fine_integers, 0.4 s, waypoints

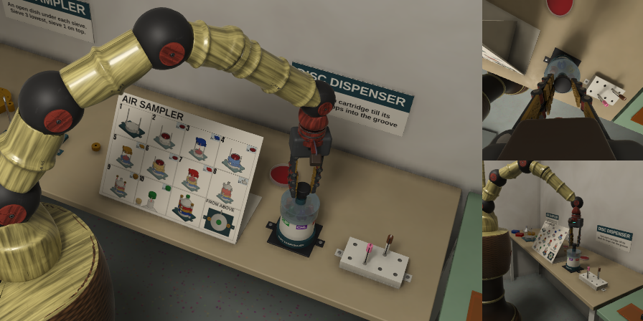R 669 -242 970, 1 -1 -100, 78 -63 1, 38. Base. Camera -261 -888 2105, 53 49 -69, 71 -70 5
66899,-24249,96974,28262,13523,90,3769,0,0,0

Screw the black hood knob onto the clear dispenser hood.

66753,-24303,96925,31341,-1129,85,2811,-10,15,2
